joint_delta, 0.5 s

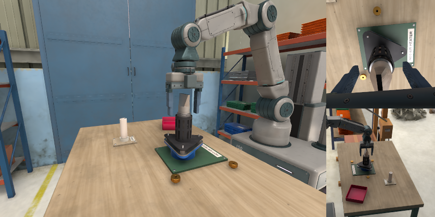R joints 11 17 14 97 -4 67 -84, 540 3 162, 0 0 -100, -100 4 0, 85. Torso joints 404. Camera 797 420 270, -39 -90 -20, -91 40 0

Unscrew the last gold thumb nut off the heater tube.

R497501500498498503504466
